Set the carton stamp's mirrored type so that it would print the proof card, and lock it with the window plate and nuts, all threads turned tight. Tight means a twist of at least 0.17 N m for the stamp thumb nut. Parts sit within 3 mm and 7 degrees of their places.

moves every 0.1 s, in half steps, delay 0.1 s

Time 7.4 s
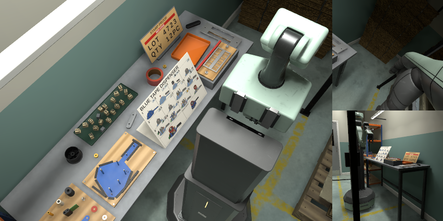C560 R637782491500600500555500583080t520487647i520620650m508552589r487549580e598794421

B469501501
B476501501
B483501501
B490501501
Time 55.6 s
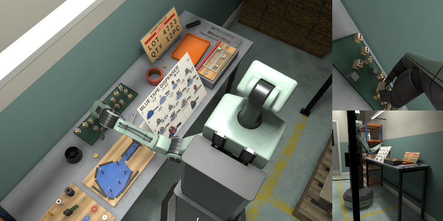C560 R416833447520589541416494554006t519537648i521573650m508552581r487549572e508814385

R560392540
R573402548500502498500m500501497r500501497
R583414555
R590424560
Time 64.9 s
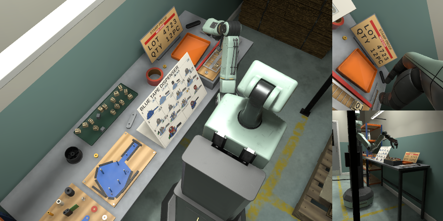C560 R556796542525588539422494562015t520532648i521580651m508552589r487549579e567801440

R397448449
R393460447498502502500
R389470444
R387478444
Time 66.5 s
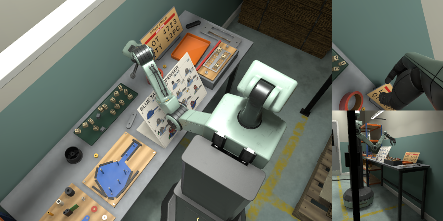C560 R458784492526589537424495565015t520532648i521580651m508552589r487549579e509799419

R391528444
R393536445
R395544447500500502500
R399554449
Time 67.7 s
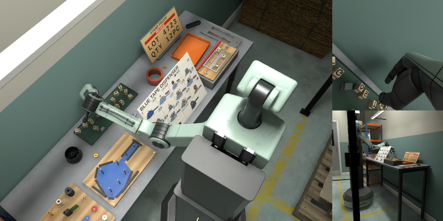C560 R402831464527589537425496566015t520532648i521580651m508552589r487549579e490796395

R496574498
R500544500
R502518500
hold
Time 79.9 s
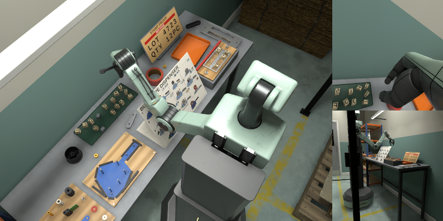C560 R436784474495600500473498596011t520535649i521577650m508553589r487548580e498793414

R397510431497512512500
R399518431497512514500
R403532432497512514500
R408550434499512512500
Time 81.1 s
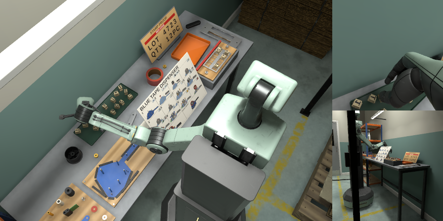C560 R387830440477597499493500600011t520535649i521577650m508553589r487548580e487795388

R500576500
R502546502
R502518502502500502500
hold
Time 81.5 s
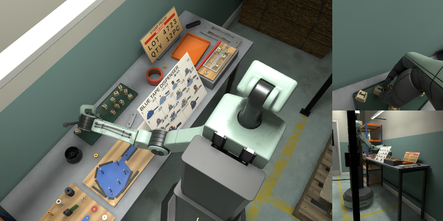C560 R386845439477597499494500600011t520535649i521577650m508553589r487548580e488797387

hold
R502500500
R498504500
R492512501
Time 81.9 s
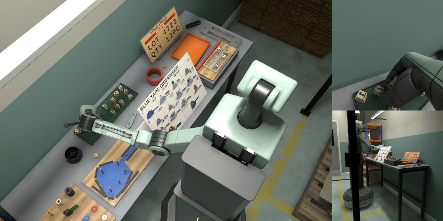C560 R386844439476597499494499600011t520535649i521577650m508553589r487548580e489798387

R490516501498498500500
R490518501
R494518501
R498516500
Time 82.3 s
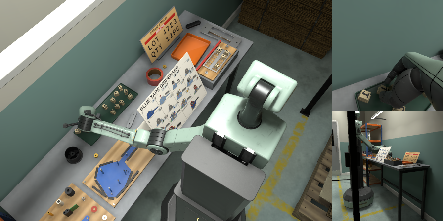C560 R384848440476597498493500600011t520535649i521577650m508553589r487548580e487795387

R500512500t500505500i500497500
R500510500t500506500i500495500
R500506500t499506500i500495500
Rt499501500
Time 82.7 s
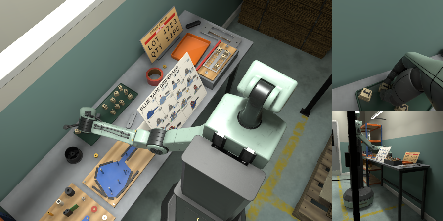C560 R384851440476597498493500600005t520540649i521574650m508553589r487548580e487795387

Rt501505498i501495498m500500499r500500499
Rt501510497i501491497m500500496r500500496
Rt502513496i502488496
R500488500t501512496m500500496r500500496
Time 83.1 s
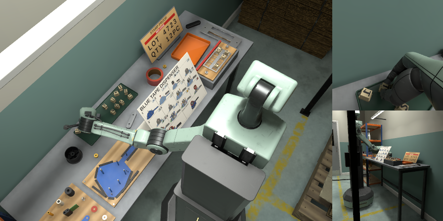C560 R384851440476597498493500600003t520541649i521573650m508553588r487548578e487795387

R502468500t501512496m500500496r500500497
R504462496500494500500m500500496r500500497
R507472491502484500500m500500496r500500497
R512484481502470500500m500500496r500501497
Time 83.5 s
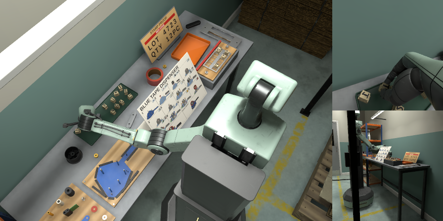C560 R384845439476597498489500599002t520542648i521573650m508553582r487548573e488796387

R519490470500454500500
R526496464500442500500m500500497r500501497
R528498461500436502500
R528498459500434502500m500501498r500501498
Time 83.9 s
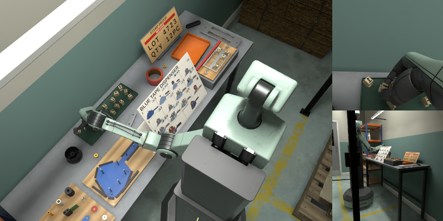C560 R389843432478597490454498589002t520542648i521573650m509553578r487550569e498806387

R526500459500436500500
R522502464500442500500r500502499
R515508475498458502500
R510518485498476502500
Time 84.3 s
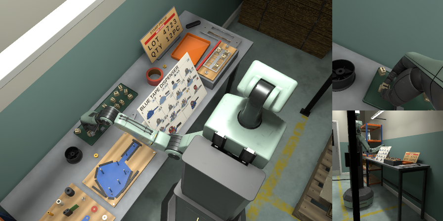C560 R394843424484597484422498563003t520542648i521573650m509554576r487551568e507813388

R505532494498490500500
R502534498
R500520500
hold
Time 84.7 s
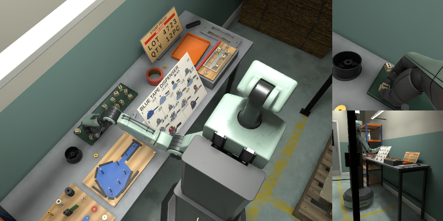C560 R396850422486597481416498554003t520542648i521573650m509554576r487552568e509814388

hold
R500502500
R500506498
R500506498
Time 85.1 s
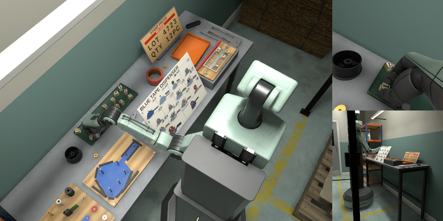C560 R396850422486597481416498554003t520542648i521573650m509554576r487552568e510815388

R502504500500498500500t501509498i501491498
R502502500t500503499i500497499
Rt500499500i500500499
Ri500501500
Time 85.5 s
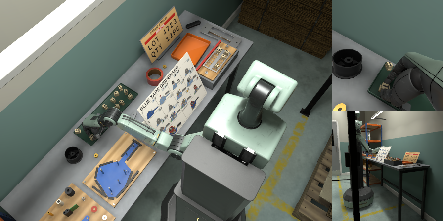C560 R396851422486597481415498553004t520541648i521573650m509554576r487552568e510815388

hold
Rt500499500i500501500
Rt500498500i500502500
hold
Rt500498500m500500502r500499502
R500494500t500498500m500501505r500498506
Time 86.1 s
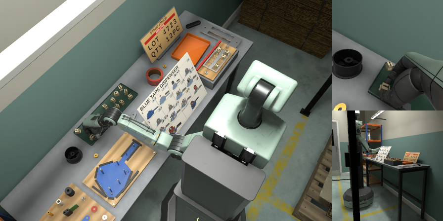C560 R396851422486597481415498553008t519538648i521577650m509554576r487552568e510815388

R500486500t500498500m500499507r500497508
R500476500m499499504r500498508
R500474500500502500500t500498500i499501500m499497506r500499505
R500482498500514500500t500497500i499503500m500499506r500500503
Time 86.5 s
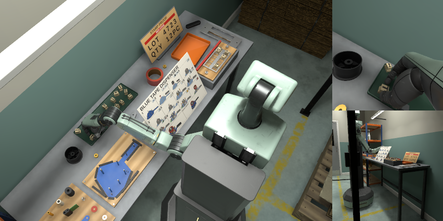C560 R396849422486597481415498553010t519536648i521577650m509553582r487549575e509814389

R502492498500526500500m500499504r500500502
R504496496500540498500i500501500m500501502
R503494494500554498500m500501502
R503494494502562498500
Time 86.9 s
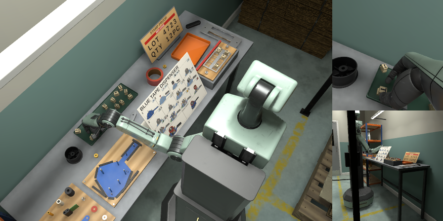C560 R396846421482597483427498568013t519533648i520580650m508552588r487548579e509815386

R503494494502566498500
R503494494500566498500
R503494494500566496500
R503494494500566496500
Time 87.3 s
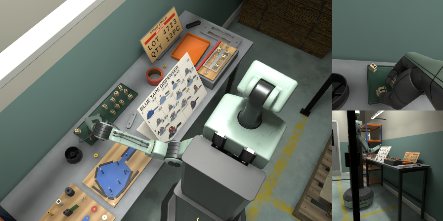C560 R397844421477597493468499595014t519533648i520580650m508553590r487548580e504813379

R501492492500566496500
R501492492500566496500
R501492494500566496500
R500496496500558496500
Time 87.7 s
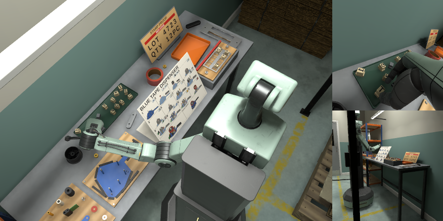C560 R397843420478597505518499598014t519533648i520580650m508553590r487548580e492803375

R500498496498546498500
R502506498498530498500
R502510500500516498500
R500508500
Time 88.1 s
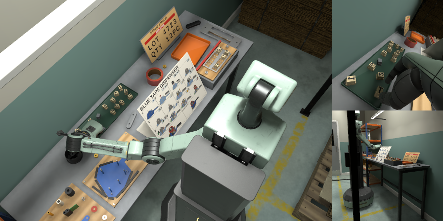C560 R397843420482598511551499586014t519533648i520580650m508553590r487548580e481791375

hold
hold
hold
R498508504
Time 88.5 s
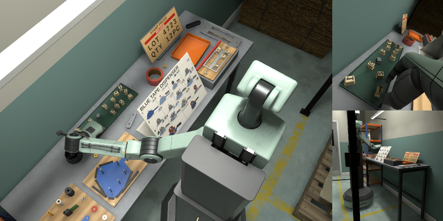C560 R397844420483598512553499585014t519533648i520580650m508553590r487548580e480789375

R493516507498498500500
R491518507498496500500
R495518506500496500500
R498518502
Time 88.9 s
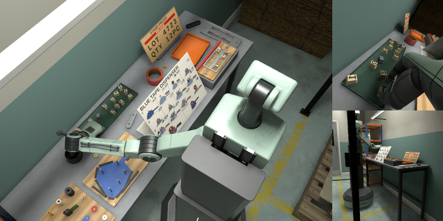C560 R396847421483598511552499585014t519533648i520580650m508553590r487548580e479787376

R500514500t500501500i500498500
R500510498t500504500i500495500
R500508498i500494500
R500504500t500504500i500495500
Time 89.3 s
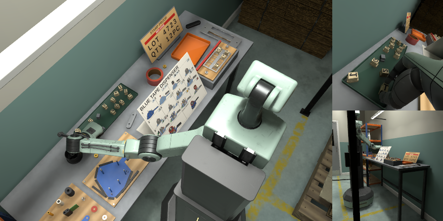C560 R396851421483598511551499586011t519535648i521578650m508553590r487548580e478787376

Rt500501500i500499500
R500500500t501503499i501495498m500500499r500500499
Rt501508498i501490497m500500496r500500497
R500496500t501512497i502487496r500500496
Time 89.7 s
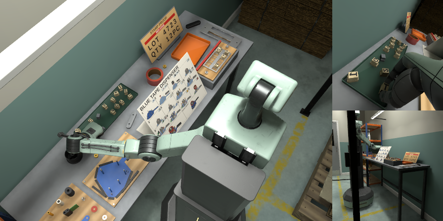C560 R396851421483598511551499586008t519536648i521574650m508553589r487548579e478787376

R500474500m500500496r500500496
R502448502t501513497m500500496r500500497
R509426509500498500500m500500496r500500497
R516416516500496500500m500500496r500500497
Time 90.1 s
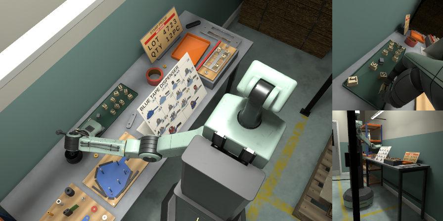C560 R396843421483598511551499586007t519537649i521573650m508553583r487548574e479788376

R525416527500494500500m500500496r500501497
R536424540500490500500m500500496r500501497
R543432549500488500500
R552436558500486498500m500501497r500501498
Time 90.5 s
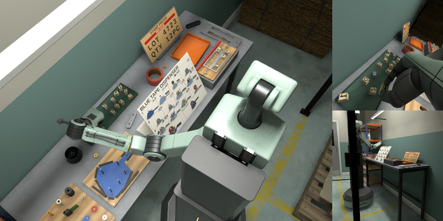C560 R402825428481598510545500589007t519537649i521573650m508553578r487549570e484793379

R563438569500484498500
R572444578500482500500r500501498
R579450587500480500500
R583456591500478498500
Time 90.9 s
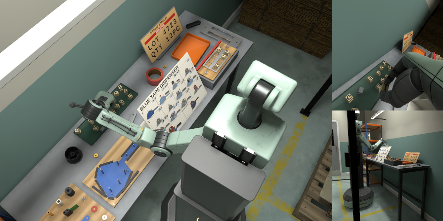C560 R416812444480598507533500594007t519537649i521573650m508554576r487551568e491800387

R585462591502478498500
R585466591502478500500
R585470593500478500500
R587472591500478498500
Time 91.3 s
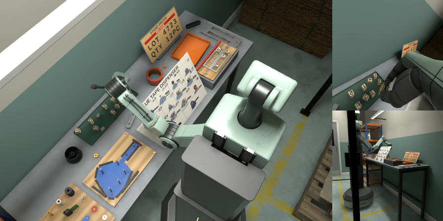C560 R433804462479598504518500598007t519537649i521573650m508554576r487551567e501805398

R587474589502478498500
R591474588502478500500
R594474584500478500500
R598472581500476500500
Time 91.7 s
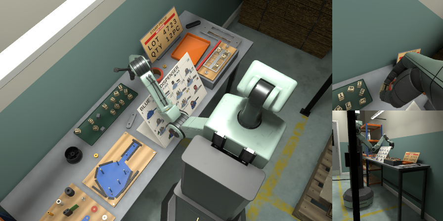C560 R455798484480598500498499600007t519537649i521573650m508554576r487551567e512806412

R601472577500476502500
R603474573500478502500
R605474569500478500500
R606474567500476500500
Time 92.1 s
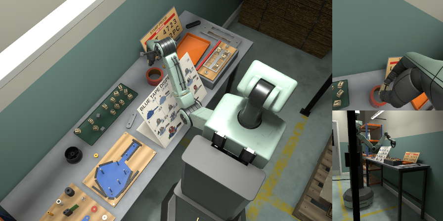C560 R477792501480598496480500598007t519537649i521573650m508554576r487551567e525804426

R608472565502476500500
R610474562500478500500
R610474560500478500500
R611474558500476500500t502513496r499501500
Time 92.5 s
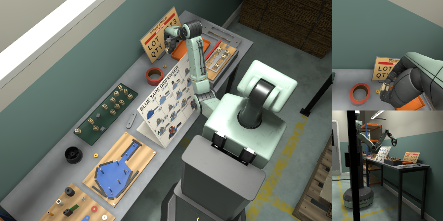C560 R498787514481598493464500593007t519537649i521573650m508554576r487551567e540798439

R613472556500476500500
R613474554500478500500
R615476552502478500500
R615482550502478500500
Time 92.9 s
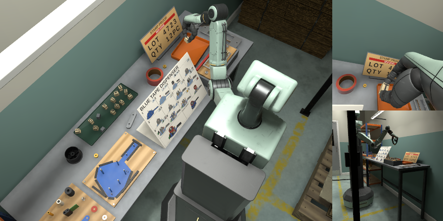C560 R523781527483598489448500585007t519537648i521573650m508554576r486552567e557788450

R615494550500478500500
R610516548500478500500
R600538545502480500500
R588562539502484500500
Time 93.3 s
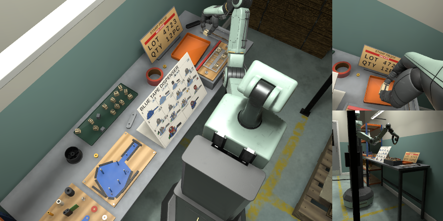C560 R551782539485598486432500573007t519537648i521573650m508554576r486552567e573776457

R573586532502486500500
R556606524502488500500
R538618518502492498500
R525624513
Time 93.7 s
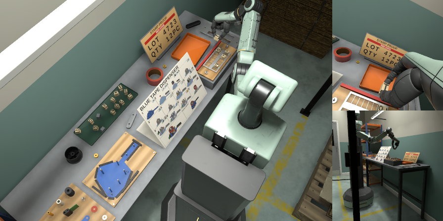C560 R565798545485598485425499566007t519537648i521573650m508554576r486552567e583771458

R511622507
R506606503500500498500
R502578500
R498548500502500498500
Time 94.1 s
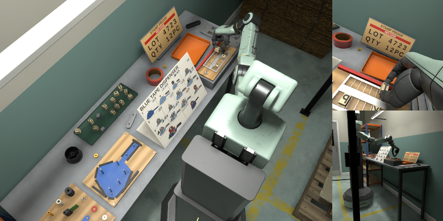C560 R569824547486598484423499564007t519537648i521573650m508554576r486552567e584773457

R498520500
R498504500
hold
hold
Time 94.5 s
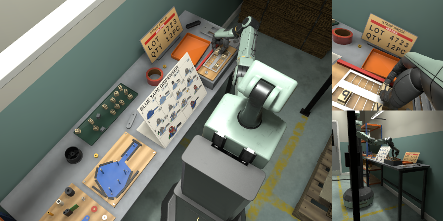C560 R569830547486598485423499564007t519537648i521573650m508554576r486552567e584774457

hold
hold
R498502498
R498506498
R500508500500498500500
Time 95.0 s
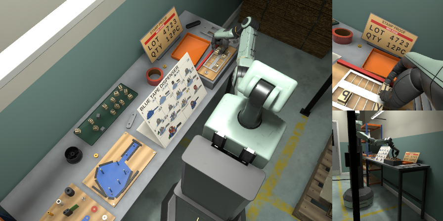C560 R569830547486598485423499564007t519537648i521573650m508554576r486552567e584774456

R500510500
R500508500
R500508500
R500504500
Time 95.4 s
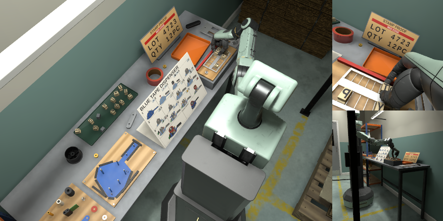C560 R569833547487598485423499563007t519537648i521573650m508554576r486552567e584774457

R500502500
hold
hold
Rt501510498i501492498
Rt500503499i500497499
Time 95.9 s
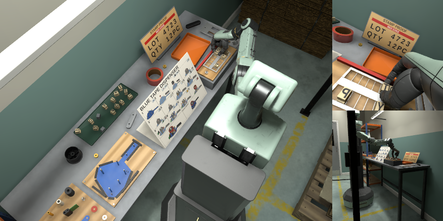C560 R568833547487598485423499563007t519537648i521573650m508554576r486552567e584773457

Rt500499500i500500499
Ri500500499
Rt500499500i500501500
hold
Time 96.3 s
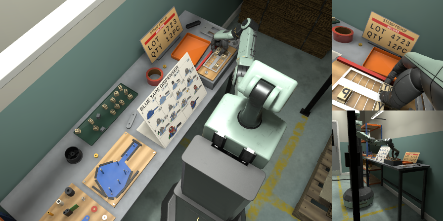C560 R569833547487598485423499563010t519536648i521575649m508554576r486552567e584773457

Rt500497500i499503500
hold
Rt501499500i500502500m500500502r500499502
Ri500501500m500501505r500498506
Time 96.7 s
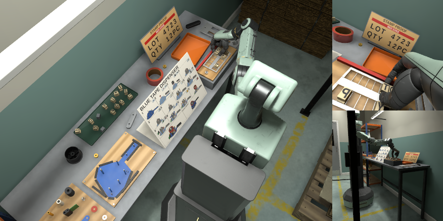C560 R568833547487598485423499563014t519533648i521578650m508554576r486552567e584773457

Ri500501500m500499508r501497508
R500494500m500499504r501498508
R500486500m500497506
R500478500r500500503
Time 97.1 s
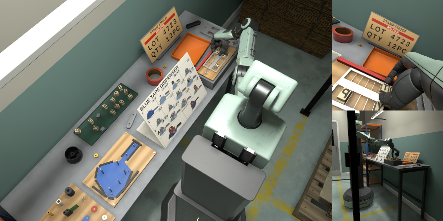C560 R569832547487598485423499563013t520534648i521579650m509553583r487548577e584773457

R500470498t500499500i500501500m499500505r500500502
R500458498m499501502
R498442498m500501502
R492416497500502500500
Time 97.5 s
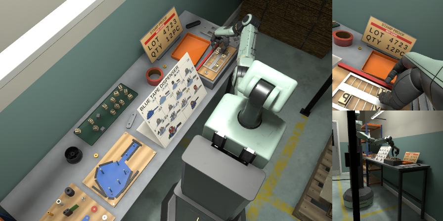C560 R569826547487598485423499563014t520533648i521580650m508552588r487548579e584774456

R483394494500504500500
R469384487500504500500
R454384481500506500500
R436396475500510500500
